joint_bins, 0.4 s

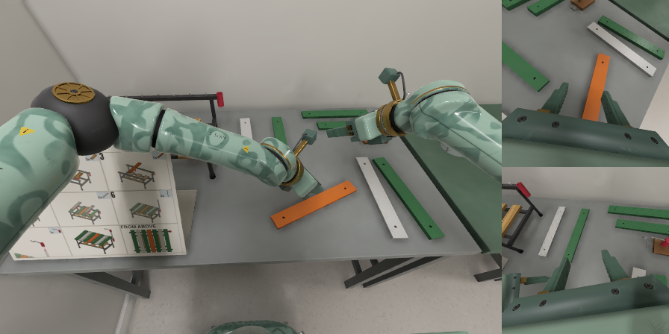R joints 50 59 -39 117 78 -75 -139, 560 -255 190, 63 31 -71, 44 -90 0, 59. L joints 97 0 -114 92 60 -41 -113, 471 -171 93, 32 -58 -75, -88 -47 0, 62. Torso joints 291. Base. Camera 161 -3 540, 63 -3 -78, -4 -100 0

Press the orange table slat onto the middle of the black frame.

128 128 128 128 128 128 128 137 112 113 128 114 111 136 124 144 128 128 128 128
